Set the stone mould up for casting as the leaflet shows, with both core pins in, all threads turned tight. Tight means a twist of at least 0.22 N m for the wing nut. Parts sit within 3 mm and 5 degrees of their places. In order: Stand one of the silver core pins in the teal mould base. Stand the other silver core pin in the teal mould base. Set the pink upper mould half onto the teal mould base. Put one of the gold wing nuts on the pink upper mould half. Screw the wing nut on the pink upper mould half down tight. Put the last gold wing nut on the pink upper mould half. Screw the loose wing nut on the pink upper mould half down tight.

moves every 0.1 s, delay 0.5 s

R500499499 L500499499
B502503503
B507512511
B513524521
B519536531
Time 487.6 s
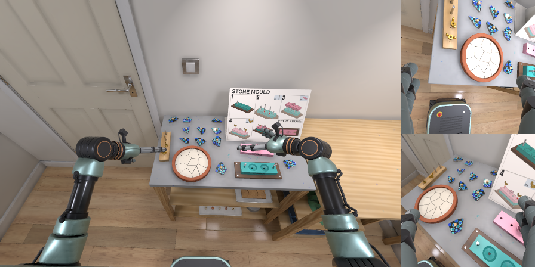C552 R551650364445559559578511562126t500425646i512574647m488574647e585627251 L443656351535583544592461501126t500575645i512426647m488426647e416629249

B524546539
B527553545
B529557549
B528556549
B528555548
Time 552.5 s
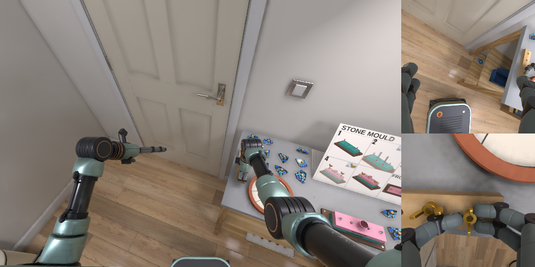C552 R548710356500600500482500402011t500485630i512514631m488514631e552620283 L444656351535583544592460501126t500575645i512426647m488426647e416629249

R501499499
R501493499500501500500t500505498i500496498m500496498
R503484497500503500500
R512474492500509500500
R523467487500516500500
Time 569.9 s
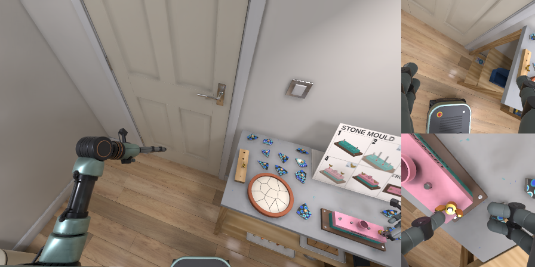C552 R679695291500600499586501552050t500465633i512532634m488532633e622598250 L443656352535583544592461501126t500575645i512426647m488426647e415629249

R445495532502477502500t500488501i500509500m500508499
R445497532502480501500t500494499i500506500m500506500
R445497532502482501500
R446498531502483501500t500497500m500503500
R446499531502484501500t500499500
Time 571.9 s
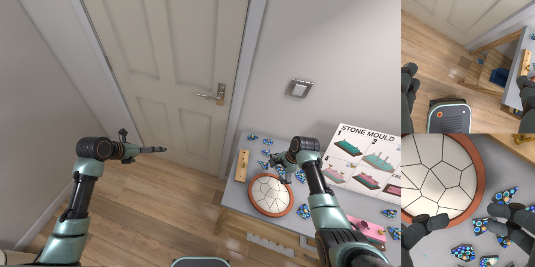C552 R581691349492600506474492596044t500469629i512530630m488530631e578625267 L443656351535583544592461501126t500575645i512426647m488426647e416629249

R489508505502491500500
R497503501501496500500
hold
hold
hold
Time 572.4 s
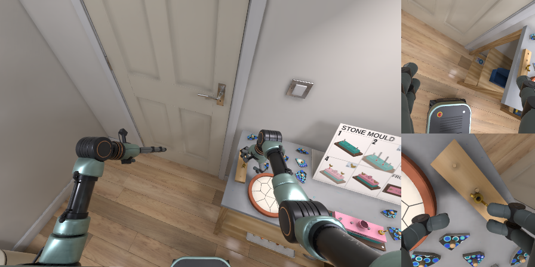C552 R557700364491599509440487579044t500469629i512530630m488530631e560621281 L444656351535583544592461501126t500575645i512426647m488426647e416629249

hold
hold
R502499499
hold
hold
hold
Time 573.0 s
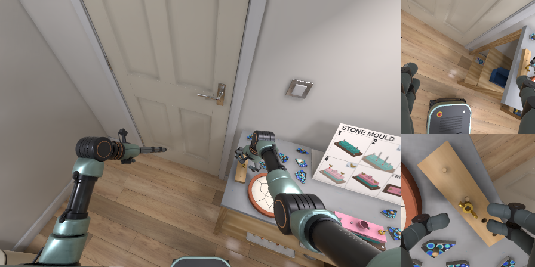C552 R553702366490599509433487573044t500469629i512530630m488530631e558619284 L443656351535583544592461501126t500575645i512426647m488426647e416629249

R500505499501499500500t500506500i500492500m500491500
R500511499i500489500m500489500
R501514499500499500500i500493500m500495500
R501513500500499500500t500503500i500495500m500495500
R500510499i500497500m500499500
R500506498t500502500m500499500
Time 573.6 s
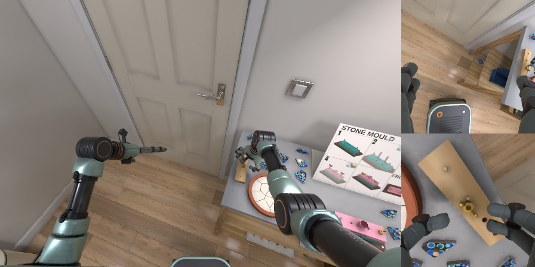C552 R554702366490599509434487574044t500469629i512530630m488530631e558619284 L443656351535583544592461501126t500575645i512426647m488426647e416629249

R500503499t500504500m500501500
Rt500500499m500499500
Rt500502499i500498499m500496499
Rt500503498i500496498m500494498
Rt500504499
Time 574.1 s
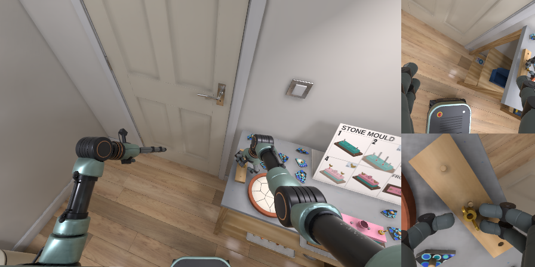C552 R554709366490599510432486572028t500475630i512520631m488521631e558616288 L443656351535583544592461501126t500575645i512426647m488426647e416629249

R500499499t500504499i500497499
Rt500500502i500503502m500503501
hold
Rt500502502i500498501m500497501
Rt500504501i500495500m500496501
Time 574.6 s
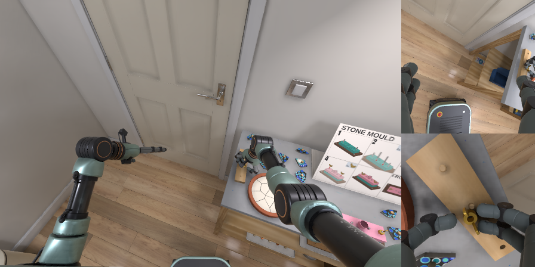C552 R554710366490599510432486572022t500479628i512517630m488518630e558615289 L443656351535583544592461501126t500575645i512426647m488426647e416629249

Rt500505501i500495500
Ri500495500m500495500
Rt500503501i500500501m500495500
Rt500500501m500495500
Rt500500499i500499499m500499499
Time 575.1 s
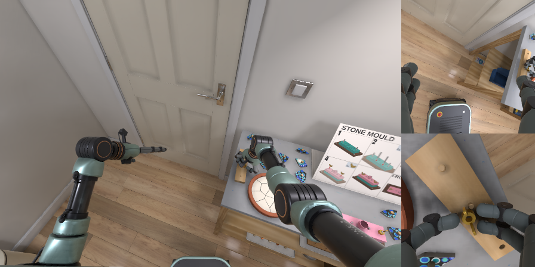C552 R554710366490599510432486572019t500481629i512518631m488518630e558615290 L443656351535583544592460501126t500575645i512426647m488426647e416629249

Rt500502498i500497498m500498498
R500499498t500504497i500495497m500497497
R500493498500499500500t500503498i500496498
R502486497500498499500t500504498i500496498m500496498
R511477491500493498500i500497499
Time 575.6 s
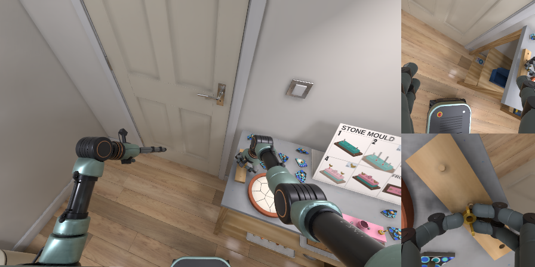C552 R554710366490599510432486572009t500486630i512513631m488512631e558615290 L443656351535583544592460501126t500575645i512426647m488426647e416629249

R520470484500488498500i500498500
R530471476500486498500t500504498
R537478471500487498500m500495498
R542484468499488498500
R542488468499490498500
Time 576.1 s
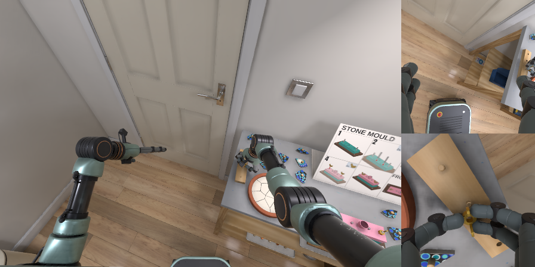C552 R554708366491599509431487571007t500486628i512511629m488512630e558617287 L443656351535583544592460501126t500575645i512426647m488426647e416629248

R542490468499491498500
R543492466499491498500
R543494466499491498500
R543495467499492499500
R543496467499492499500
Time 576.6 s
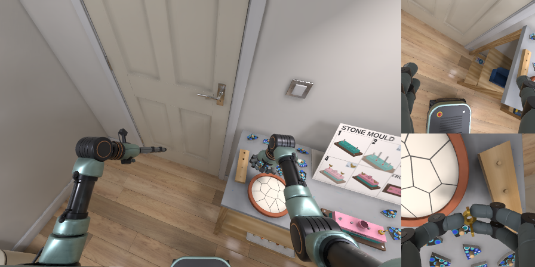C552 R570695354493599507416490554007t500487629i512510630m488512630e569626270 L443656351535583544592460501126t500575645i512426647m488426647e416629249

R543497467499492499500
R543499466499491498500
R542499467500491499500
R543500466499491499500
R543501465499491498500
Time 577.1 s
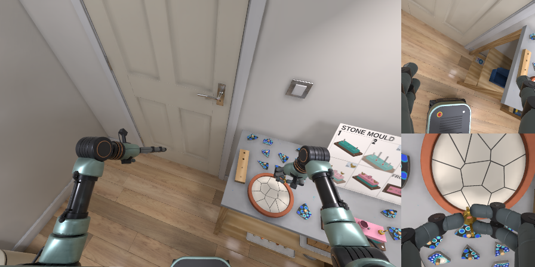C552 R593691336495600505409493540007t500487629i512510630m488511630e588625254 L443656351535583544592460501126t500575645i512426647m488426647e416629249

R542504466499491498500
R542505466499490499500
R537505470499489499500
R532506474499489498500
R521506483499491498500
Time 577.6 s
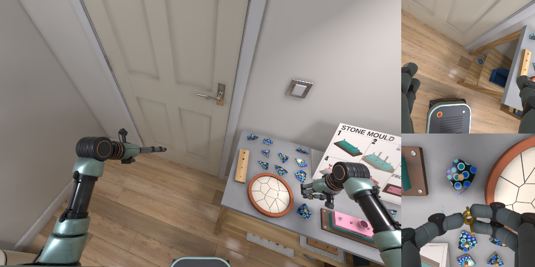C552 R616691319497600503403496525007t500487629i512510630m488511630e608615240 L443656351535583544592461501126t500575645i512426647m488426647e416629249

R511504491499494499500
R503502496
R500500498
hold
hold
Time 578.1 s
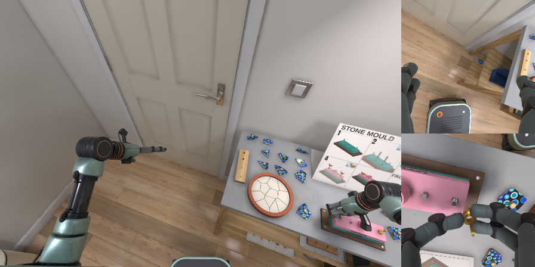C552 R636694303499600501400499506007t500487629i512510630m488511630e620602233 L443656352535583544592461501126t500575645i512426647m488426647e416629249

R499498499
hold
R499499499501500502500
R499500500502500506500
R500500500502500508500
R500501500502500507500
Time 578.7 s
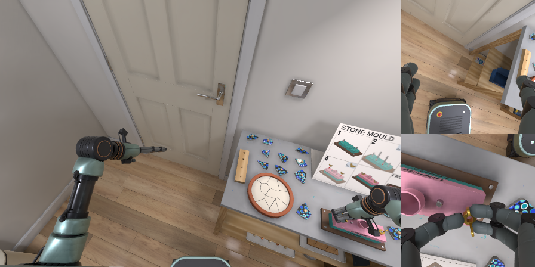C552 R639696301500600500400500501007t500487629i512510630m488511630e620602232 L443656351535583544592461501126t500575645i512426647m488426647e416629249

R500502499501500504500
R499502499
R499502499
R499503499
R499503499
hold
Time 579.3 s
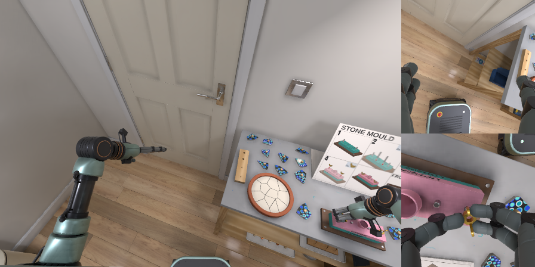C552 R639696301490599502400490501007t500487629i512510630m488511630e620601233 L443656351535583544592461501126t500575645i512426647m488426647e416629249

R500500499500505500500
R499499499500517500500
R499499499501531500500i500499501
R500499499501543500500t500504499i500500501m500496498
R500499499500549500500
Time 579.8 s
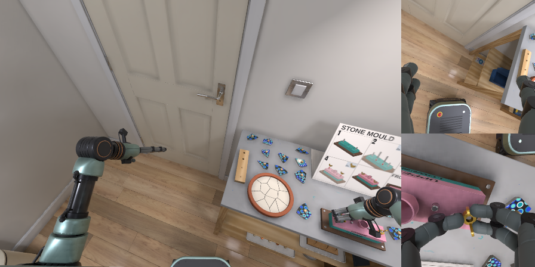C552 R639699301489599502401489501007t500487629i512510630m488511630e619603234 L443656351535583544592461501126t500575645i512426647m488426647e416629249

R500500499500551500500t500504498i500499500
R500500499501550500500m500495497
R500499499501549500500t500505497i500498499m500494497
R500499499500548500500
R500500499500533500500
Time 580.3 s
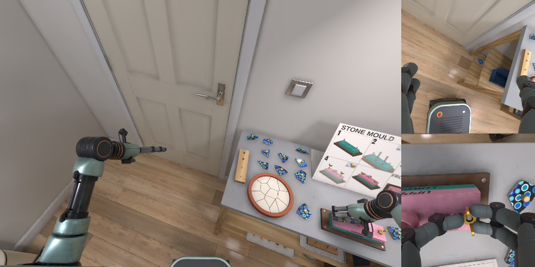C552 R639699301491599507409489540007t500487629i512510631m488511631e620601232 L443656352535583544592461501126t500575645i512426647m488426647e416629249

hold
R501499499
R501499499500500500500
hold
R501499499500501500500t500504498m500495498
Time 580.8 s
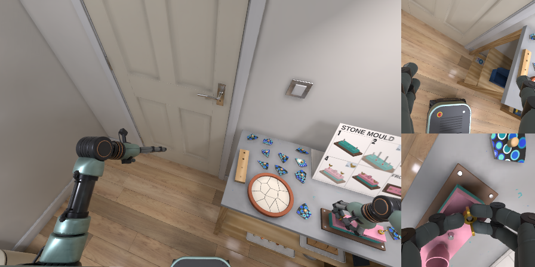C552 R639699301500599512474489596007t500487629i512510631m488512631e621600228 L443656352535583544592461501126t500575645i512426647m488426647e416629250

R501499499500506500500t500502499i500499500m500498499
R501499499500513500500t500499500i500501500m500501500
R501499499500511500500t500498500i500502500m500502500
R501498499500505500500t500497500i500504500m500503500
R501496499t500496500i500505500m500504499
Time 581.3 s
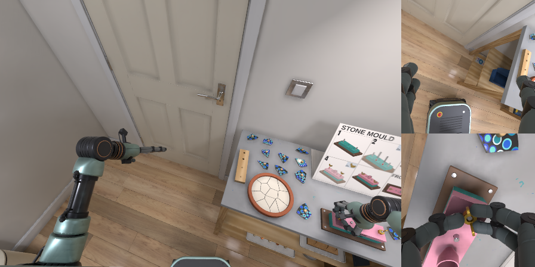C552 R639699301502599512487488598007t500487629i512510631m488512631e621600228 L443656352535583544592461501126t500575645i512426647m488426647e416629249

R500494499t500490501i500513500m500510499
R499492500t500483503i500519500m500517500
R499491500499500500500t500481507i500524511m500523511
R499491502498500500500t500480513i500517513m500517513
R499493505497500501500t500487511
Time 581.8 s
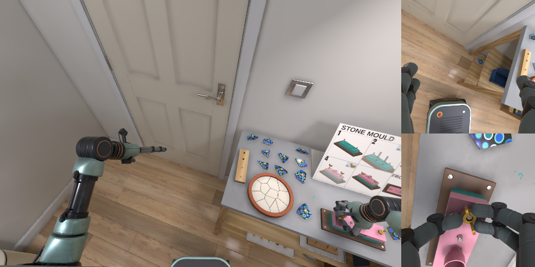C552 R640698301503599512500488599012t500485629i512513631m488514631e621600228 L443656352535583544592461501126t500575645i512426647m488426647e416629249

R499495507496500501500i500506506m500506506
R499497508496500501500
R500498508496500501500t500500501
R499498507495500501500
R499498505t500499500
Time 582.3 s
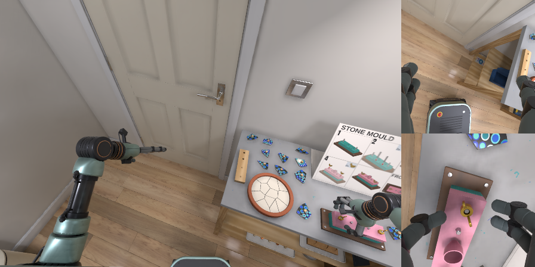C552 R640695302503599510500490600061t500461639i512539641m488539641e623597228 L443656352535583544592461501126t500575645i512426647m488426647e416629249

R498499504498500500500t500499500
R499499502498500500500
hold
hold
hold
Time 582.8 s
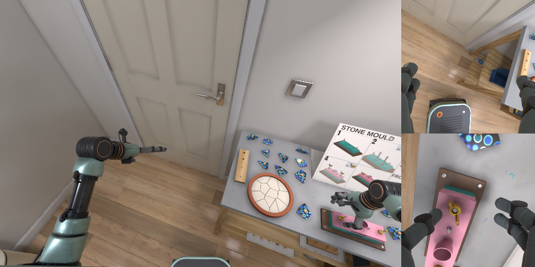C552 R639694306501600502500498600069t500457644i512543645m488543645e619603234 L443656351535583544592461501126t500575645i512426647m488426647e416629249

hold
hold
R498498499
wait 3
R494500501
R488500504501501501500
